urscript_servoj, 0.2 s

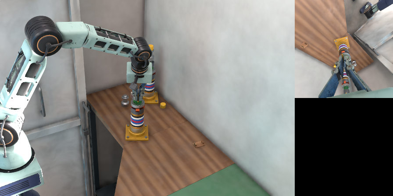R joints 27 22 25 96 10 56 -70, 558 20 242, 16 29 -94, -87 50 0, 4. Torso joints 332. Base. Camera -77 -1026 1092, 45 69 -57, 85 -52 4
servoj([0.4725, 0.3838, 0.4388, 1.6787, 0.1830, 0.9722, -1.2141])
rq_move(247)
set_torso([0.332])
set_base([0.000, 0.000, 0.0000])

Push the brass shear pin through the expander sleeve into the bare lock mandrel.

servoj([0.4622, 0.3896, 0.4383, 1.6704, 0.1789, 0.9723, -1.2033])
rq_move(255)
